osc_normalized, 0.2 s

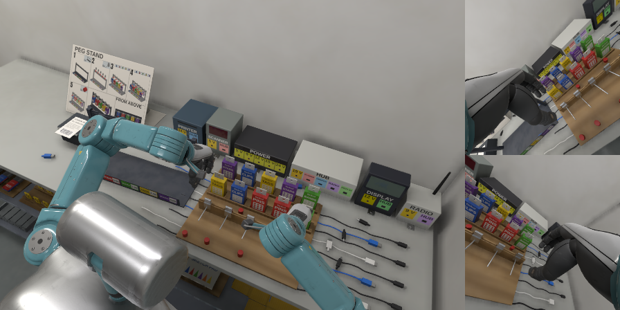R 518 -170 212, 20 0 -98, 98 1 20, 49, tips 15 15 124, 21 79 125, 4 79 125. L 474 114 262, 0 0 -100, -99 -17 0, 49, tips 15 -15 124, 21 -79 125, 4 -79 125. Base. Camera 19 -303 948, 59 41 -70, 60 -80 5

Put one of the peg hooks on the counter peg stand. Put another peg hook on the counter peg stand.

[0.000, 0.000, 0.000, 0.000, 0.000, 0.000, -0.03, 0.000, 0.000, 0.000, 0.000, 0.000, 0.000, 0.000, 0.000, 0.000, 0.000, 0.000, 0.000, 0.000, 0.000, 0.000, -0.03, 0.000, 0.000, 0.000, 0.000, 0.000, 0.000, 0.000, 0.000, 0.000, 0.007, -0.102, 0.013]
